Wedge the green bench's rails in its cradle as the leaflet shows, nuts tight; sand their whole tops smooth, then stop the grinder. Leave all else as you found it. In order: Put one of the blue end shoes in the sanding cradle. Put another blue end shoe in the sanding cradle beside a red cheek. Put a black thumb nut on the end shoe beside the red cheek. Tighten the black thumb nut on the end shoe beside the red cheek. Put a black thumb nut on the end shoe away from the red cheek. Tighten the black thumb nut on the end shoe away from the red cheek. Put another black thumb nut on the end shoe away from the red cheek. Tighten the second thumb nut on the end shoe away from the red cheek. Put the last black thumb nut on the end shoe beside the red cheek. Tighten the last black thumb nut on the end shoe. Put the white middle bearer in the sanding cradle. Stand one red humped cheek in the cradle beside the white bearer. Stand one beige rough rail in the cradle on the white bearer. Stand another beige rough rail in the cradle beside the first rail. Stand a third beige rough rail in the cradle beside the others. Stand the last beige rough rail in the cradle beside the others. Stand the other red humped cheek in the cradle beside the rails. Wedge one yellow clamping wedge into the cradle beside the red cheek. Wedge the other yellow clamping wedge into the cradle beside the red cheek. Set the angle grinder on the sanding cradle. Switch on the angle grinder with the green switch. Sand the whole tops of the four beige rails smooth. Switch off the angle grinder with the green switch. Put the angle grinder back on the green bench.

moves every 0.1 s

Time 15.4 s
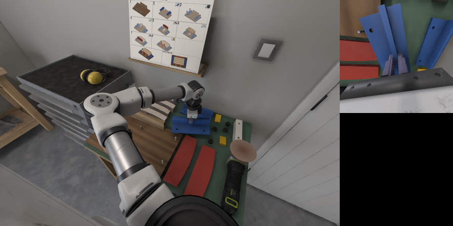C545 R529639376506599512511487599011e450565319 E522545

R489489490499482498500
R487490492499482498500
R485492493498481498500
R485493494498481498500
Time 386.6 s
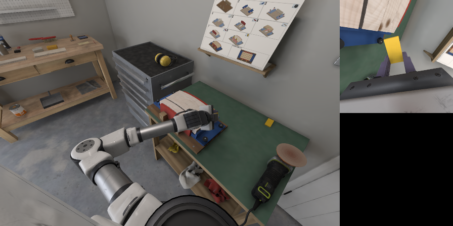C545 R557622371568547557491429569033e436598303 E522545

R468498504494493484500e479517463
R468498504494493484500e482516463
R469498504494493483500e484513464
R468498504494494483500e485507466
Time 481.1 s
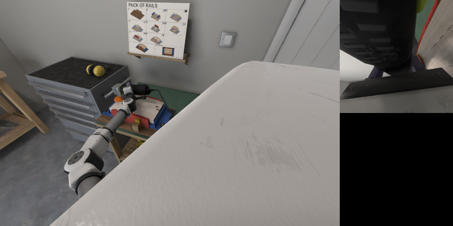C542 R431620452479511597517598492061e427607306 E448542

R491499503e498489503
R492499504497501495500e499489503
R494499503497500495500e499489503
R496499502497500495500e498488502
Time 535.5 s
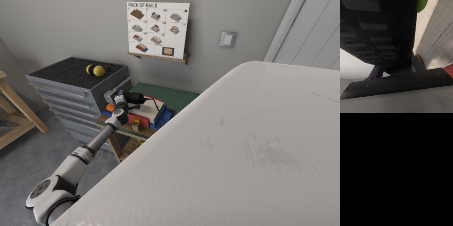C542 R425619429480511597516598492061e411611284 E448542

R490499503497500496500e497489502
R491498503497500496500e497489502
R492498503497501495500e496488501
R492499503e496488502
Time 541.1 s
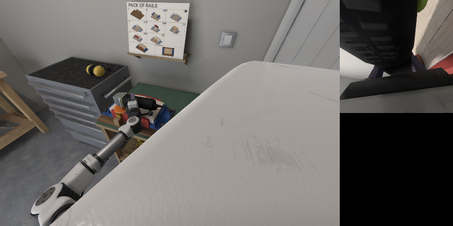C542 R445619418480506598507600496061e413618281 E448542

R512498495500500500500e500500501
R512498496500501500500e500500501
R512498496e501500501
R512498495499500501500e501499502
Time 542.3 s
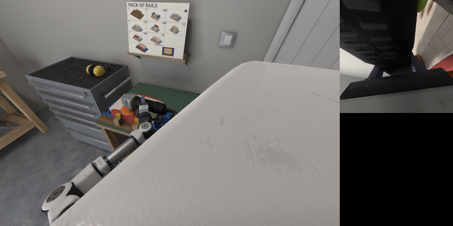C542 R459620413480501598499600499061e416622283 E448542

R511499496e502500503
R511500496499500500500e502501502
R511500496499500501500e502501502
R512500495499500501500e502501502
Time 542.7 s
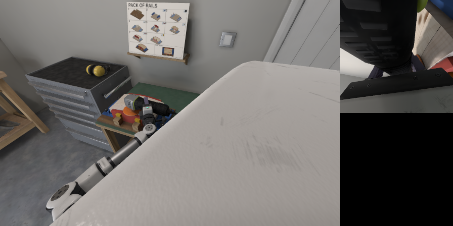C542 R464621411479500598496600500061e418623284 E448542

R512499495499500500500e502501502
R512499496500500500500e502501503
R511499496500500500500e502501503
R511499496500500501500e502502502
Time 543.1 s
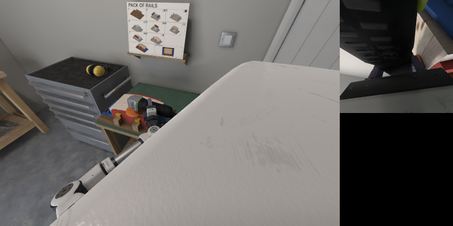C542 R469622409479498598494600500061e419624285 E448542

R511499496e503502502
R511500495500500501500e503502502
R511500495e503502502
R511500495500500501500e503502503
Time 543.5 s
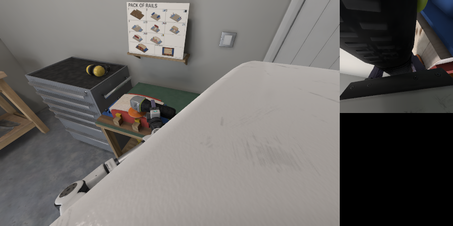C542 R473623407480497598492600501061e421626286 E448542

R511501496499500501500e503502503
R511501496499500501500e504502503
R511501496499499501500e504502503
R511501496499499501500e504502504
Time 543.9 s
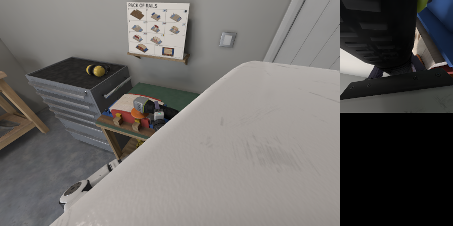C542 R478624406480495598489599502061e423627287 E448542

R510501496499500501500e503502503
R511501496e503502503
R510501496500500500500e504502503
R511501496e505502504
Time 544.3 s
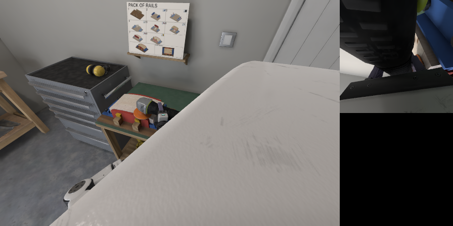C542 R483625404480494598486599503061e425628288 E448542

R510501496499499501500e505502504
R512501496499500501500e505502504
R511501496500500500500e505503503
R511501496500500500500e505503503
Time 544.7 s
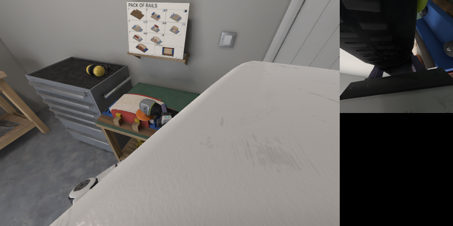C542 R488627402480493598484599504061e427630290 E448542

R511501496500500501500e505502503
R511501496e505502503
R510501495500499501500e505503503
R509502495500499502500
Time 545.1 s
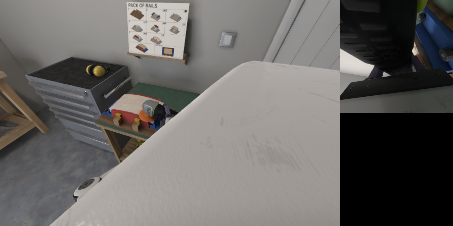C542 R492628400481491598482598505061e429631291 E448542

R508501497
R506501498499499500500
R505500498499499500500
R503500498
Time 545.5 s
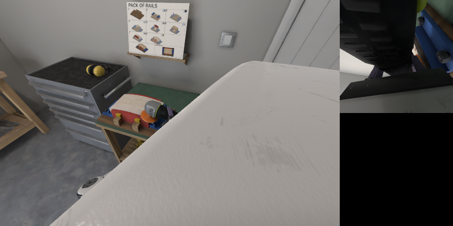C542 R495629399480490598479598506061e431632292 E448542

hold
hold
hold
hold
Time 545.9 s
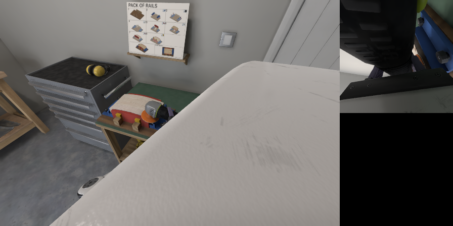C542 R496629399481489598479598506061e431632292 E448542

hold
hold
hold
hold
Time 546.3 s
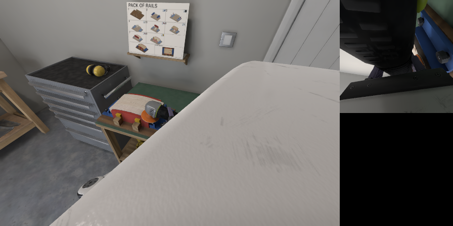C542 R496629399481489598479598506061e431632292 E448542

hold
hold
hold
hold
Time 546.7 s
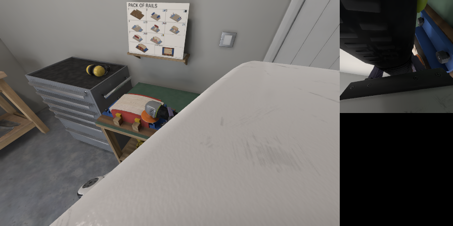C542 R496629399481489598479598506061e431632292 E448542

hold
hold
hold
hold
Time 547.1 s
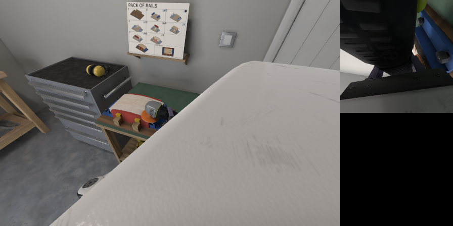C542 R496629399481489598479598506061e431632292 E448542

R498498499
R496497498
R494496498498499498500
R492496499
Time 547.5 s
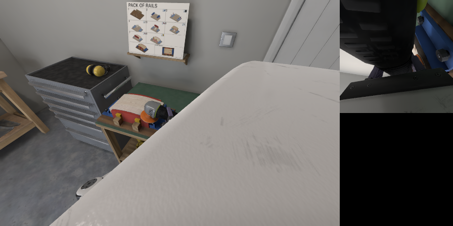C542 R495629399481490598479598506061e430632291 E448542

R490495500499499498500
R488494500499499497500
R487494500498498497500
R488494500498498498500
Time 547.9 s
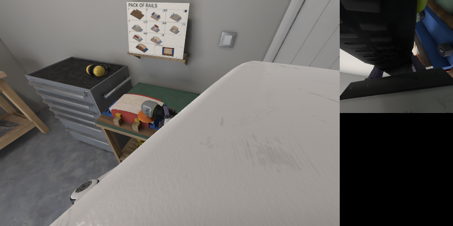C542 R490627399480492598482598505061e427631289 E448542

R488494501499498498500
R488494503499499497500
R489494504e493494498
R490494504499500497500e493494498
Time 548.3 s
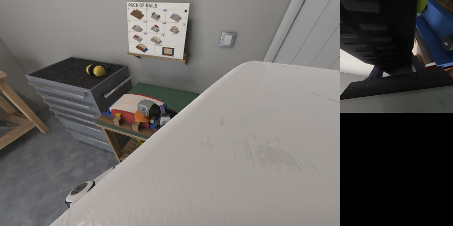C542 R485626400479493598484599504061e425630287 E448542

R490494503499500497500e494495498
R490494503499500497500
R489494503498500497500
R489495504498499497500
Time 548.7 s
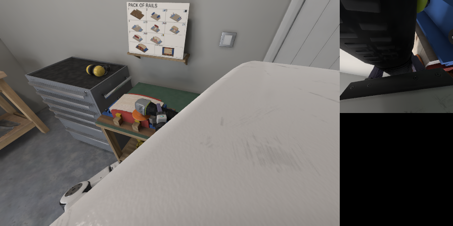C542 R480624402480495598487599503061e422628286 E448542

R489495504
R490496503499499498500
R489495503498500497500
R489495503498500497500
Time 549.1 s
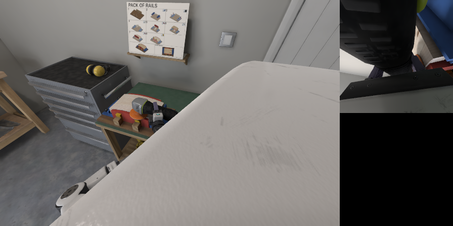C542 R476623403480496598490599502061e421627285 E448542

R488496504498499497500
R489496504
R489496503498499498500
R489496502498500497500e494494498
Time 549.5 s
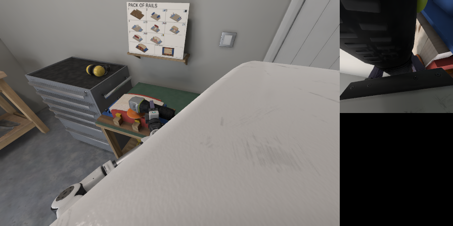C542 R471622405479497598492600501061e419626283 E448542

R489496503e494494498
R489496503499499498500e496495498
R490495503498499497500e496495499
R490495503e495495498
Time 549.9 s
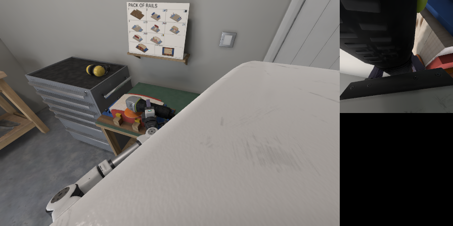C542 R466622407479499598495600500061e417624282 E448542

R490496503499500497500e495495498
R490496503499500497500e496495498
R490496503498500497500e496495498
R490496503498500497500e496495498
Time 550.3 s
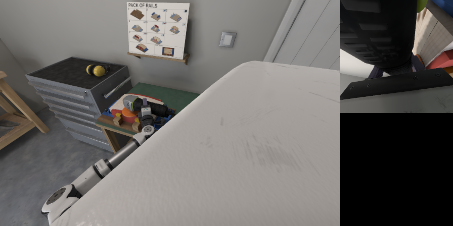C542 R461621409479500598497600499061e416623281 E448542

R489496503498500497500e495495498
R490497503498500497500e495495498
R489497503498499497500e496494499
R490497503498500497500e496494499
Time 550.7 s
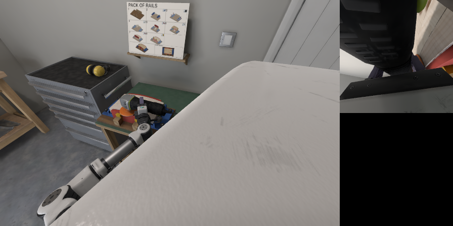C542 R457620410479501598500600499061e414621280 E448542

R489497503498500497500e495494498
R489497503498500497500e496494499
R489497503498499497500e496493500
R489497503498499497500e496494500
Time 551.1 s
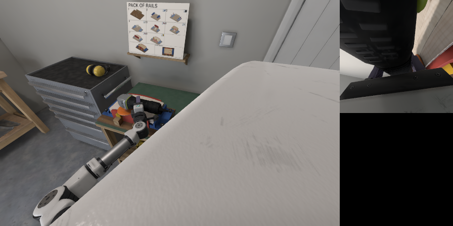C542 R452620412480503598502600498061e413620280 E448542

R489498503498500497500e496494499
R490498503498500497500e496493499
R490498503e496493500
R490497503497500498500e496493500
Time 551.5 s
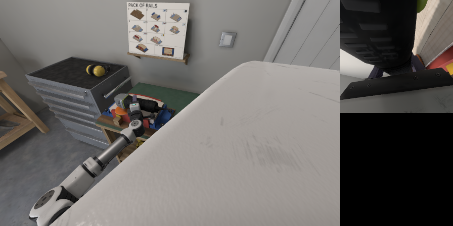C542 R447619414480504598505600497061e412619279 E448542

R490497502497500497500e496493499
R490497502e496493499
R491497503498500497500e496493500
R490497503498500496500e496493500
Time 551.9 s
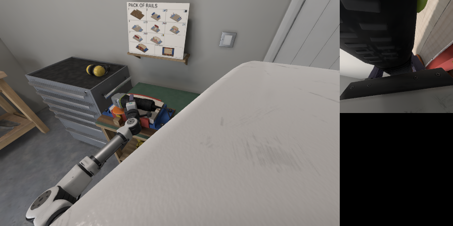C542 R442619416480506598507600495061e411617279 E448542

R490497503e496493499
R491498503498501496500e496492499
R491498503e496492499
R490498503498500496500e496492500
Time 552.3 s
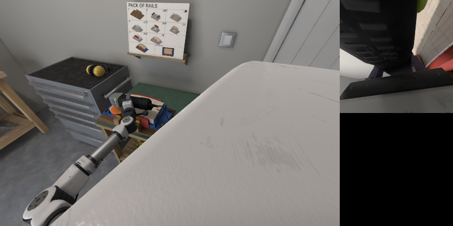C542 R438619418480507598509599495061e410616278 E448542

R489498503e495491500
R489498503497500496500e495490500
R490499503e496491500
R490499503497500497500e496491501
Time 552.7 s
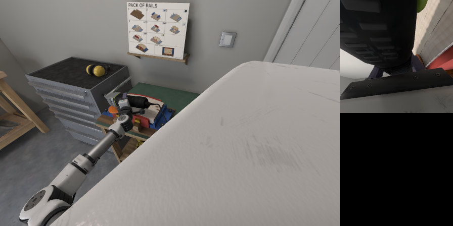C542 R433619419481508598512599494061e409614278 E448542

R490499503498500497500e496491501
R490499502498500496500e496490501
R490499502e496490501
R490499503497500497500e496490501
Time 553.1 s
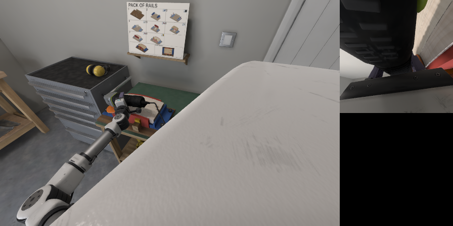C542 R428619421481509598515599494061e409613278 E448542

R490499503497500497500e497490502
R490499502497500497500e496489501
R491499502497500497500e496490501
R491499503498500496500e497491502
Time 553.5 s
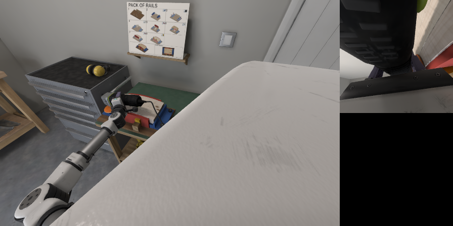C542 R423619423481511597516598492061e408611279 E448542

R491498503498500496500e497490502
R491498503497500496500e496488502
R492498503498501495500e496488502
R492499503e497490502
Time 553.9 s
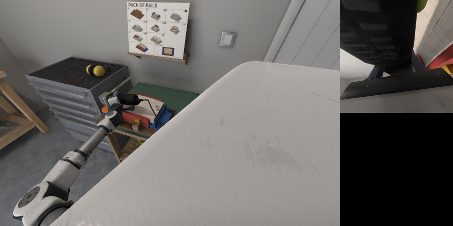C542 R418620425481512597519598491061e408610279 E448542

R492499502498501496500e497489502
R495499502497501496500e497489503
R497498501e496488501
R499499500e497490502
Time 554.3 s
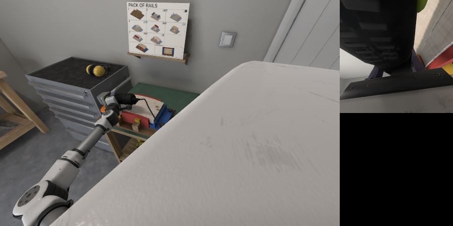C542 R415620426481513597521597491061e408609280 E448542

Re497491501
Re497491501
Re496489501
R502498499
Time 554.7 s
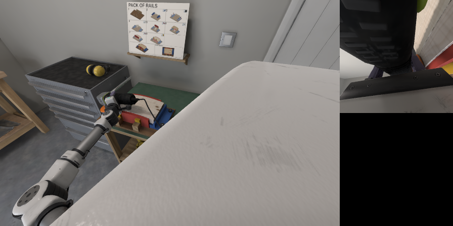C542 R414620426481513597521597491061e408609280 E448542

hold
hold
R503498499
hold
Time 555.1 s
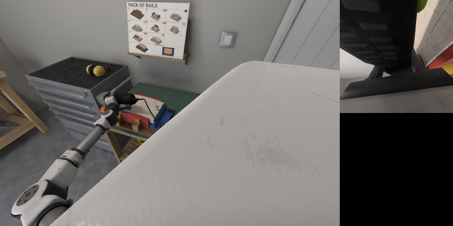C542 R414620426481513597521597491061e408608280 E448542

hold
hold
hold
hold
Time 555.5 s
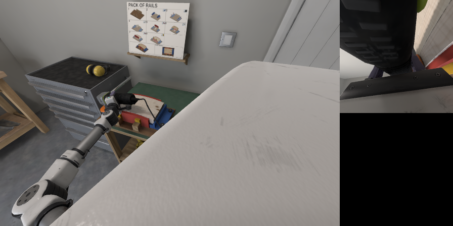C542 R414620426481513597521597491061e408608280 E448542

hold
hold
hold
hold
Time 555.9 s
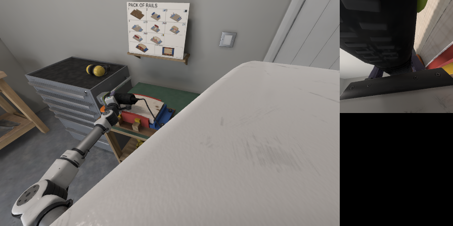C542 R414620426481513597521597491061e408608280 E448542

hold
hold
hold
hold
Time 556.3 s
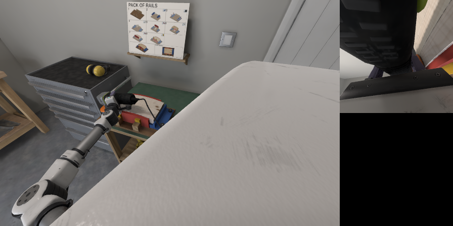C542 R414620426481513597521597491061e408608280 E448542

hold
hold
hold
hold
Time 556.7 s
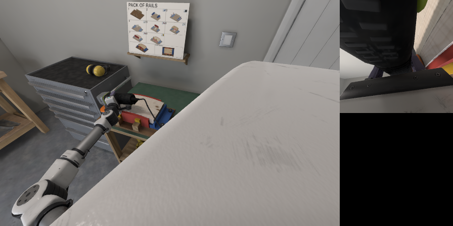C542 R414620426481513597521597491061e408608280 E448542

R502498496
R503497492
R505497490498500498500e495495493
R507497490e495495493
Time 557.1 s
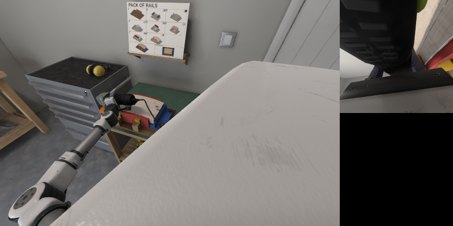C542 R415620424481513597521597491061e407609278 E448542

R510497490499501499500e495496493
R511497490499501500500e495495493
R512497489e496496493
R512496490499501499500e496496493
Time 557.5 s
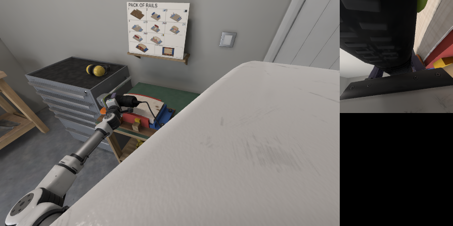C542 R418620420480512597519598491061e406611275 E448542

R512496492e497498495
R513497494499501500500e498497498
R513497495499501500500e498497499
R514496496e499498499
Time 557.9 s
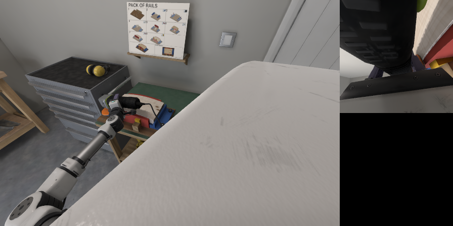C542 R422620417480511597516598492061e406612273 E448542

R512496496499501499500e499498499
R513497495499501500500e498497499
R513497495500501501500e498498499
R512497495e499498500
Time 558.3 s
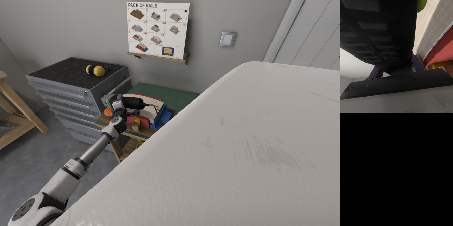C542 R428619415481509598514599493061e407614273 E448542

R512497495499500500500e499497500
R512498495e499497500
R512498495499500500500e499498500
R512498495499500501500e499498500
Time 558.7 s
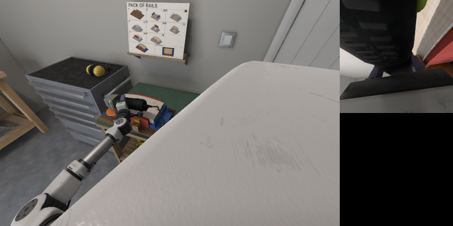C542 R432619414480508598512599494061e408616273 E448542

R512498495e499498500
R512498496499501500500e499498501
R511498496499501500500e499498501
R512498496499501500500e500498501
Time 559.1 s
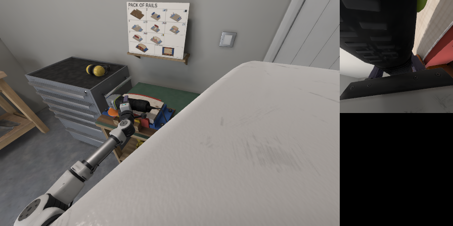C542 R437619412480506598509600495061e408617273 E448542

R512498495499500500500e500498501
R511498495499500500500e500499501
R512498496499501500500e500500501
R512498496500501500500e500500501
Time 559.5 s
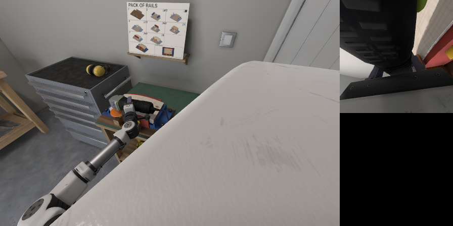C542 R442619410480506598506600495061e409618274 E448542

R512498495500500500500e500500501
R512498495499500500500e501500502
R512498495499500500500e501500501
R512498496500501500500e501500502
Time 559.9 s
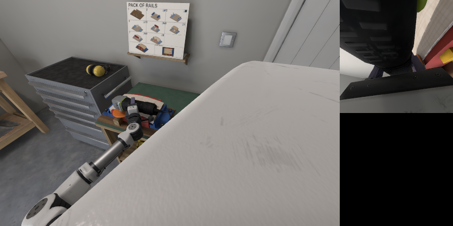C542 R447619408479504598504600496061e410620274 E448542

R511498496500500501500e500500501
R511499495499500501500e501501502
R512499495499500501500e501501502
R512499495e501500502
